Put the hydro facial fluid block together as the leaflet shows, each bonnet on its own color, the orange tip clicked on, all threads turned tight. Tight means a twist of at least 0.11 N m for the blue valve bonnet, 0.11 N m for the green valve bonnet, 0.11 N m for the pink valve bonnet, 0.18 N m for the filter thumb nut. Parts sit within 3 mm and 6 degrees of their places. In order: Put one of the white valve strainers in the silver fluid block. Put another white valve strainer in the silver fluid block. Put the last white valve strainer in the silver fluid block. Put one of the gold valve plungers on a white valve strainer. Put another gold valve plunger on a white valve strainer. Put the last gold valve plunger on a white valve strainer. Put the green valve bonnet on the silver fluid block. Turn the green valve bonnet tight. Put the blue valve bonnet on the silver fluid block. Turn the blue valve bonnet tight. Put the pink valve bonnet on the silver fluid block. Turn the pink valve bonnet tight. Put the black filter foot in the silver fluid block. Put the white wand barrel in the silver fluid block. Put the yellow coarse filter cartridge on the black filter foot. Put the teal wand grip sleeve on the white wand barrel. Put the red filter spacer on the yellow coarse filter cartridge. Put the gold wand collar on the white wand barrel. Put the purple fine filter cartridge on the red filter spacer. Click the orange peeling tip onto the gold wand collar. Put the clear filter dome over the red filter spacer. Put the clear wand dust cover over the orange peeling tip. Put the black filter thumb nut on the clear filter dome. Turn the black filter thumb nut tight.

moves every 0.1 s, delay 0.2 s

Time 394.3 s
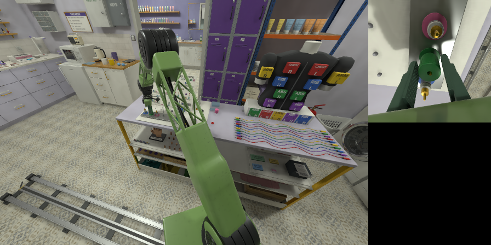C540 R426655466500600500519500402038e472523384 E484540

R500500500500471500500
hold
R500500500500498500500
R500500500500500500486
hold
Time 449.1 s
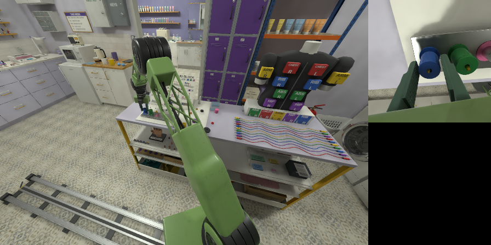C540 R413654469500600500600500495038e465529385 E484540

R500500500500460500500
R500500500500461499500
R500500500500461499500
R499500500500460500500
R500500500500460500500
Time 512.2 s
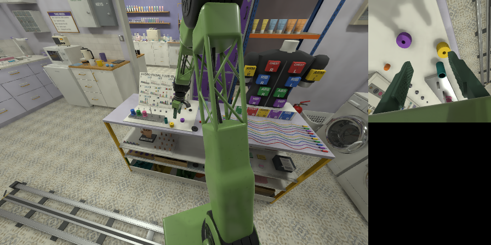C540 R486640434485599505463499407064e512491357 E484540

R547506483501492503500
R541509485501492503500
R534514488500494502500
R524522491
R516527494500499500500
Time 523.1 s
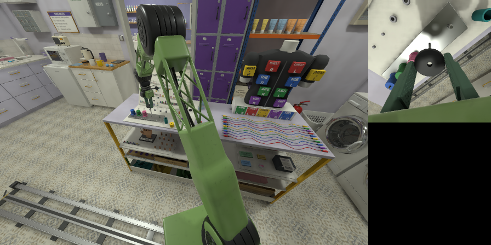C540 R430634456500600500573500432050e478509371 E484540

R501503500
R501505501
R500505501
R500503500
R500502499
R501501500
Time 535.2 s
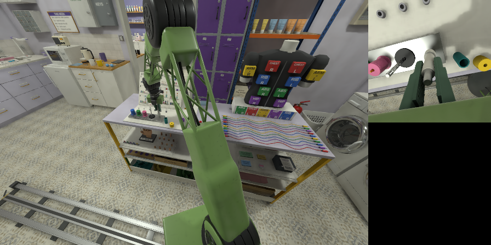C540 R446642453503599513598500478017e485503366 E484540

hold
R500501501
R499501500
hold
R500501500
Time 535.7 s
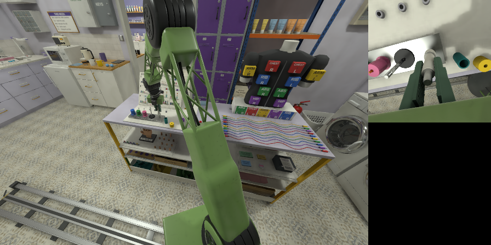C540 R446643453503599513598500478017e485504367 E484540

R500502500
hold
hold
hold
R500506500
R500511500
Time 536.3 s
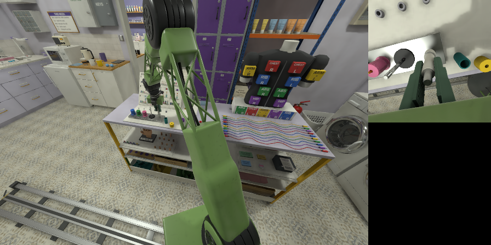C540 R446643453503599513598500478017e485504367 E484540

R500512500
R500509500500500500510
R500506500500500500509
hold
hold
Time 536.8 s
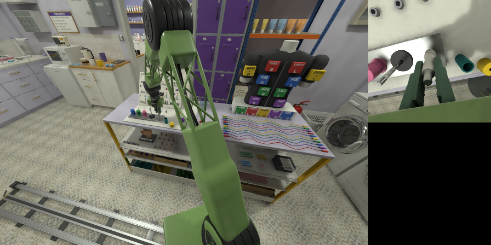C540 R446648453503599513598500478017e484506369 E484540

R500498500
R500493500
R500485500
R500471500
R501461499
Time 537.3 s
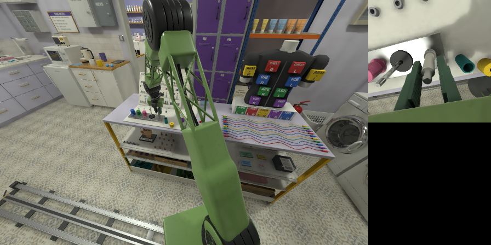C540 R446647452503599513598500478026e484506369 E484540

R505461496
R510470492499500500524
R521482483497500501500
R531493474495500501500
R539498469494500501500
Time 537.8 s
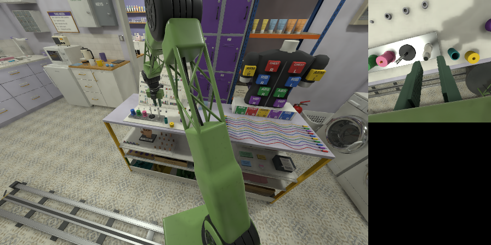C540 R448630451503599513598500478030e489498360 E484540

R540501467493500501500
R536507470494500501500
R528516477495500501500
R517526486
R508534494
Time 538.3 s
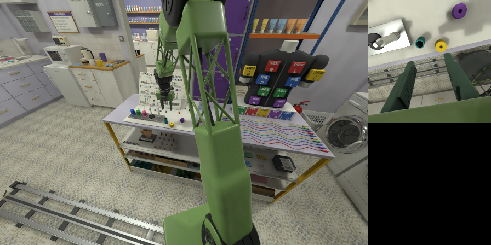C540 R468629435500600503598500478050e501490352 E484540

R502538499
R501536500
R500528500
R499518500
R500509500
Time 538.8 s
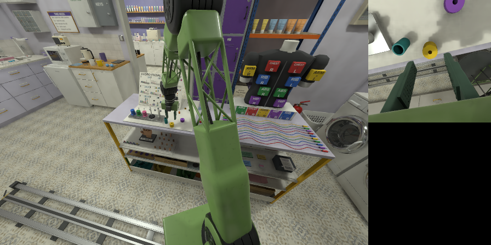C540 R473647431500600500598500478050e500495360 E484540

hold
hold
hold
R500504500
R500509500
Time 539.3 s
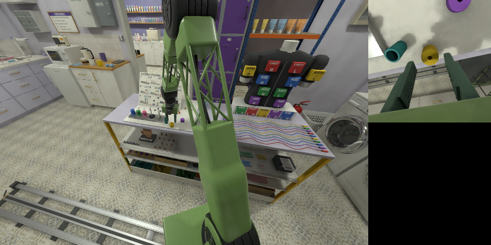C540 R473652431500600500598500478050e499497364 E484540

R500515500
R500518500
R500517500
R500511500
R500505500
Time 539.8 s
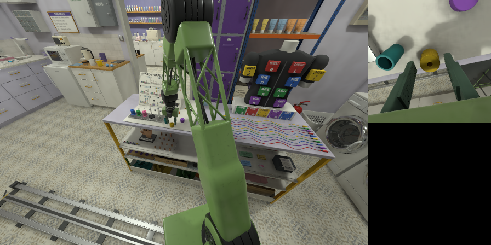C540 R473659431500600500598500478050e497500367 E484540

R500502500500500500479
hold
hold
hold
R500499500
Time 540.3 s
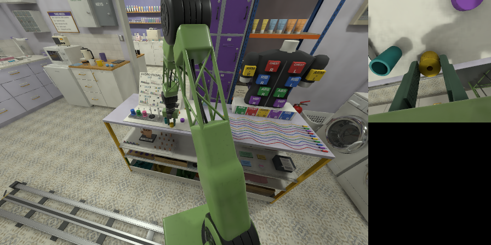C540 R473661431500600500598500478032e497502369 E484540

R500494500
R500486500
R501474500
R500463500
R500454500
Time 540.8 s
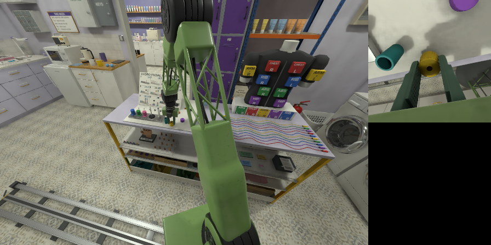C540 R473657431500600500598500478032e497500367 E484540

R500451500
R498454501
R493460504499499500500
R483472510499493500500
R473484517500486500500
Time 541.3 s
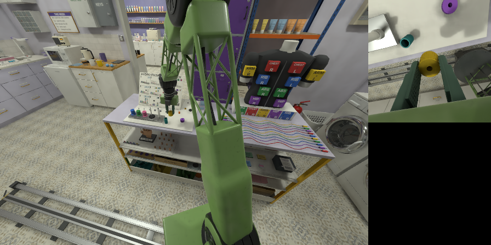C540 R472632431500600500598500478032e503490353 E484540

R463494522500482500500
R457499525500480500500
R455501526500479500500
R456501526500480500500
R459500525501481500500
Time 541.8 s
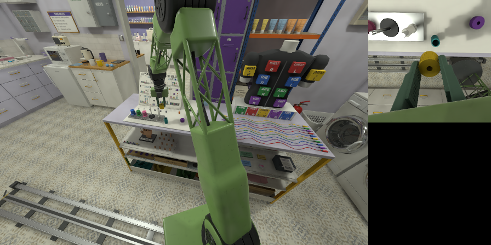C540 R454625442500600500600500508032e496493356 E484540

R463501522501482501500
R472501516500484501500
R481502512500487500500
R485506509500492500500
R487511508
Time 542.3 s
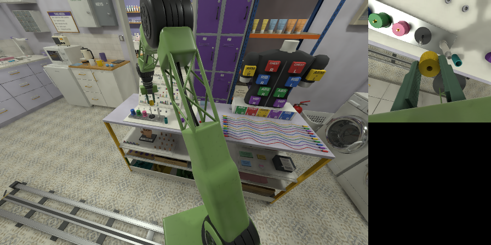C540 R434626454500600500591500541032e484503365 E484540

R492515505
R496513502
R499507500
R500503500
hold
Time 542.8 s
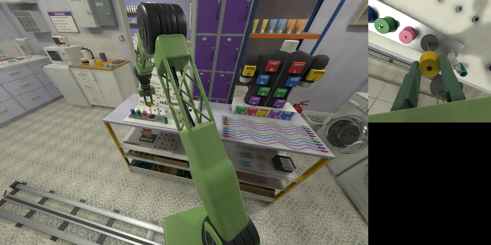C540 R430631456500600500589500546032e479508370 E484540

hold
R500503500
R499506499
R499506499
R500504499
R501502500
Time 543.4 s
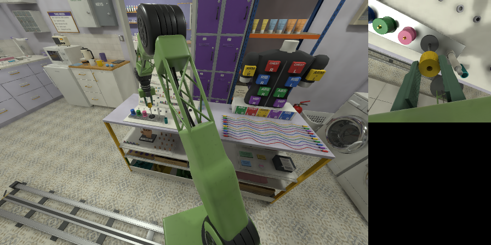C540 R430633456500600500589500546032e479509371 E484540

R501501501
R500501501
hold
R499501500
R499500499
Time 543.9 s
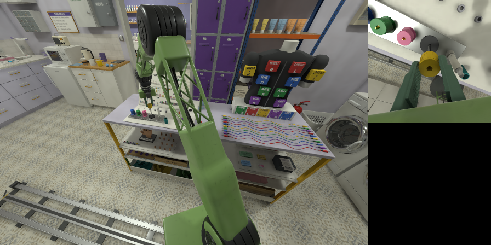C540 R430634456500600500589500545032e478509371 E484540

R500501499
R500502500
hold
hold
hold
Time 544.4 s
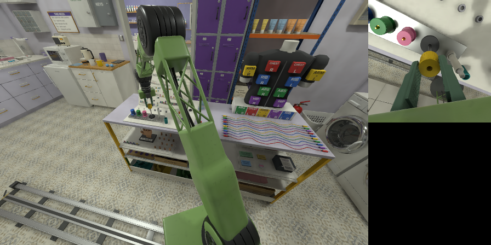C540 R429635456500600500589500546032e478510371 E484540

hold
R500506500
R500514500
R500524500
R500530500
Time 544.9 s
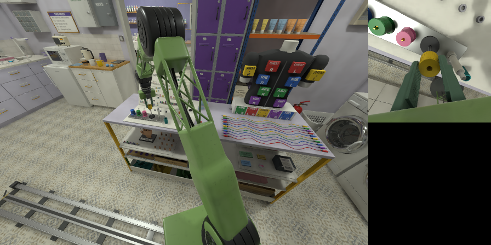C540 R429637456500600500589500545032e478510372 E484540

R500538500500500500500
R500532500
R500519500
R500513500500500500511
R500506500
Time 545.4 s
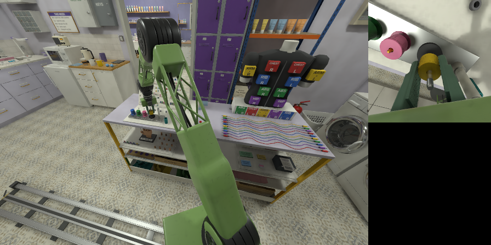C540 R430653456500600500589500545031e475516377 E484540

hold
R500500500
R500498499
R500493500
R500486500
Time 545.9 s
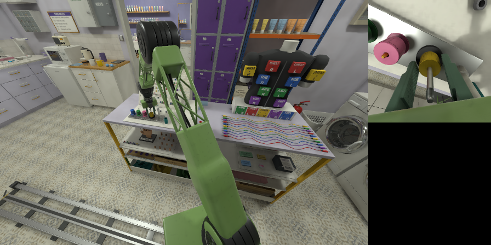C540 R430655456500600500589500545042e474518379 E484540

R500473500
R500463500
R501458499
R504460498
R513471494500499500500
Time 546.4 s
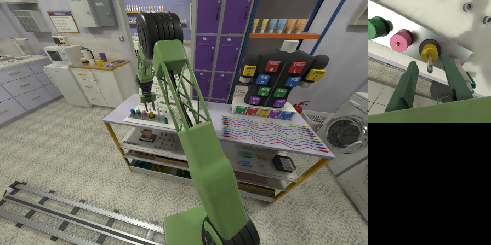C540 R430641456500600500589500546042e476513374 E484540

R522484489500498500500
R534494483500497500500
R542498479500497500500
R546499478500496500500
R543503478499496500500
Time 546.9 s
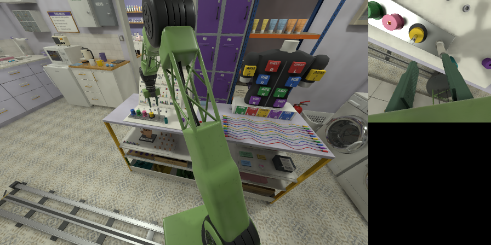C540 R442630450500600501587500549042e485503366 E484540

R534512483499497499500
R523521489
R512529494
R505531498500500500500
R500526500
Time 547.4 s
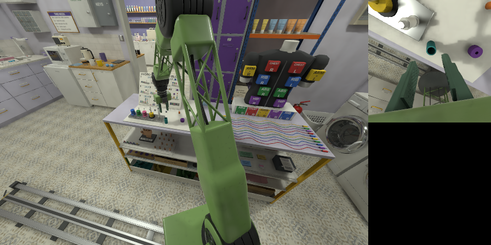C540 R460637441500600500585500553042e495496361 E484540

R500518500
R500508499
R500502500
hold
hold
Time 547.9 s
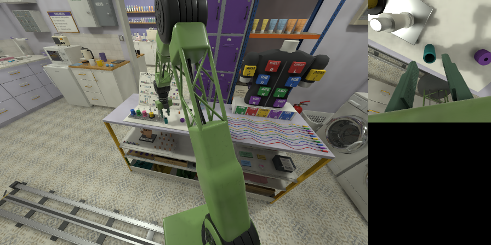C540 R461647440500600500585500553042e493501366 E484540

R500506501
R500513501
R499521501
R500524500
R500521500
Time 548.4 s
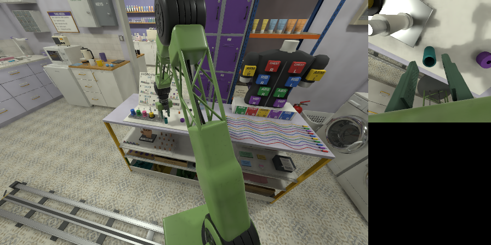C540 R461651441500600500585500553042e493502368 E484540

R500515499
R500508499
R500503500500500500479
hold
hold
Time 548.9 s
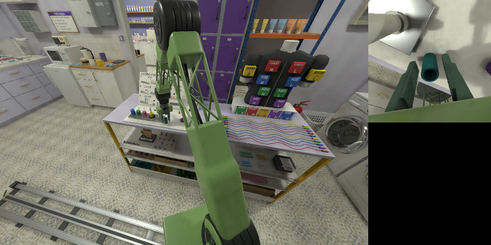C540 R461660441500600500585500553042e490507373 E484540

hold
R500499500
R500494500
R500486500
R500472500
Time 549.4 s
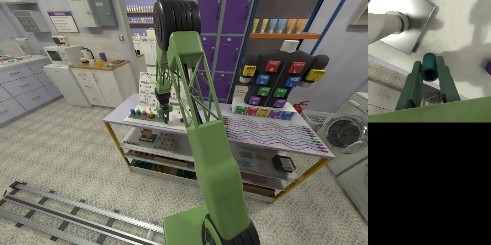C540 R461659441500600500585500553024e490506373 E484540

R500461500
R500452499
R500449500
R499452501500502500500
R497458503500505500500
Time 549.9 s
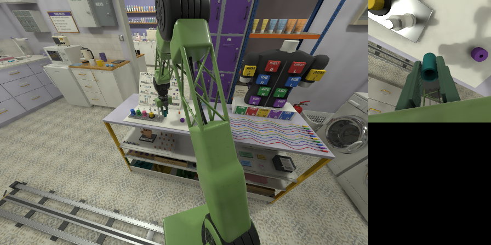C540 R461639441500600500585500553024e494499364 E484540

R490471508500512500500
R484483513500519500500
R481494515499521500500
R482499515500521500500
R483501514500521500500
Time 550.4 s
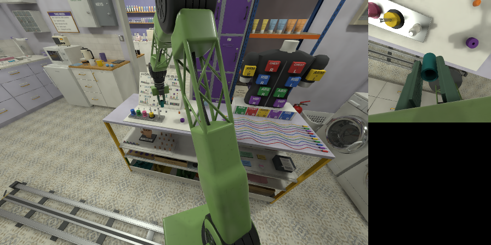C540 R455622445500600500594500533024e496494357 E484540

R485502512500521500500
R488504510500516500500
R491507508501511501500
R494512505
R497512502500501500500
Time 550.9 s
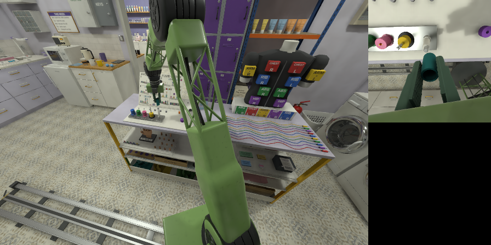C540 R447623452500600500600500498024e491499363 E484540

R498508501
hold
hold
hold
R501506500
R501512500
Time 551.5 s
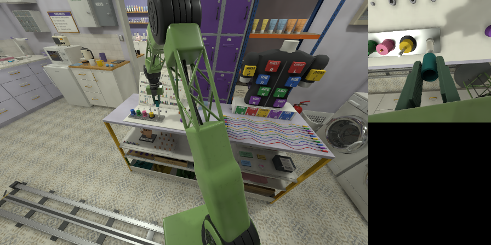C540 R446628453500600500600500495024e489501365 E484540

R500514501
R500513500
R500509500
R500504500
hold
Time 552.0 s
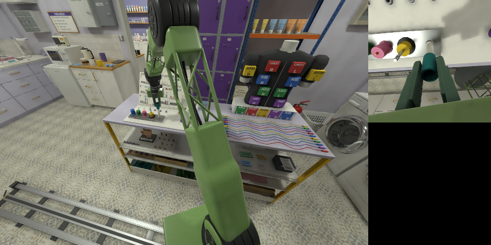C540 R446633453500600500600500495024e488503368 E484540

R500501500
hold
R500501501
R500500500
R499501500
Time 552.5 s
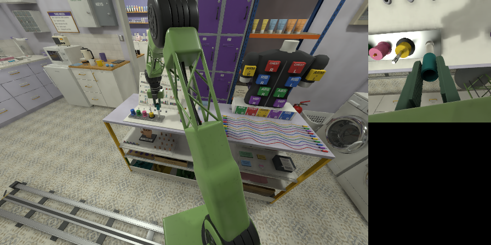C540 R446635453500600500600500495024e488504368 E484540

R499501499
R500502500
R501501500
hold
hold
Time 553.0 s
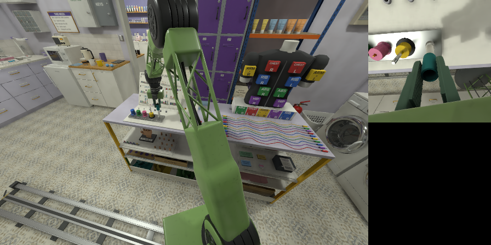C540 R446635453500600500600500495024e488504368 E484540

hold
R500505500
R500511500
R500518500
R500524500
R500526500
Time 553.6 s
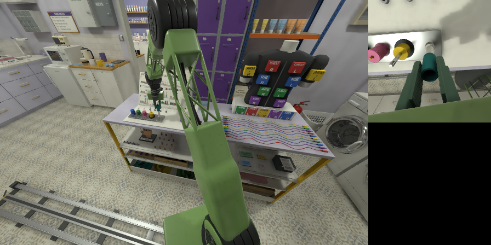C540 R446639453500600500600500495024e487505369 E484540

R500523500
R500516500
R500510500500500500509
R500504500
hold
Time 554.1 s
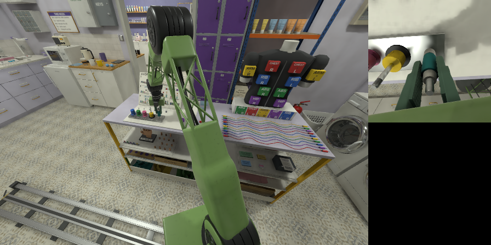C540 R446650453500600500600500495024e485510375 E484540

hold
R500498500
R500493500
R500485500
R500472500
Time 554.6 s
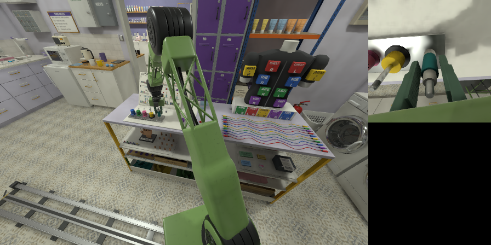C540 R446650453500600500600500495033e484510375 E484540

R500461500
R502460499
R507467499
R517483499500501500500
R528497498
